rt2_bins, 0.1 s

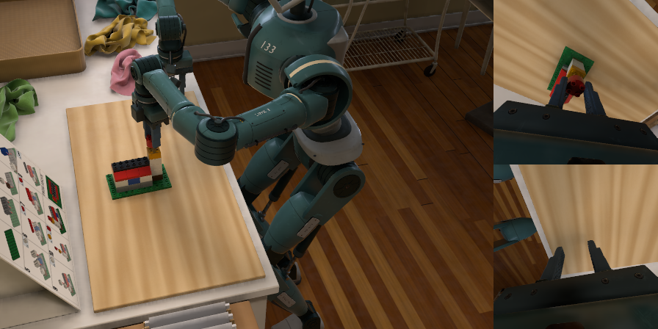R 338 -122 944, 0 -2 -100, 100 5 0, 44. L 428 80 952, 0 0 -100, -31 95 0, 30. Base. Camera 584 1429 2035, -22 -72 -66, -96 27 3

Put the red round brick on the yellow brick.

0 128 128 128 128 128 128 154 127 127 125 128 128 130 214 128 128 128
